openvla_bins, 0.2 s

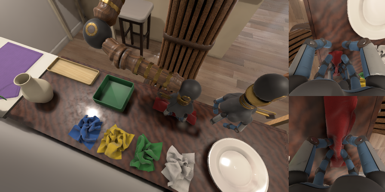R 176 85 767, 2 38 92, 93 -35 12, 36, tips 0 -28 179, 32 -1 180, 0 27 179, -29 0 179. L 368 106 648, -1 46 89, 40 82 -42, 50, tips 0 35 178, 35 0 179, 0 -35 179, -35 0 178. Base. Camera 745, 2 -47 -88

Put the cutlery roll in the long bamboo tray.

128 128 128 128 128 128 54 128 126 128 130 128 129 128 130 128 126 128 129 128 128 128 128 128 128 65 128 128 128 128 128 128 128 128 128 128 128 128 128 128 128
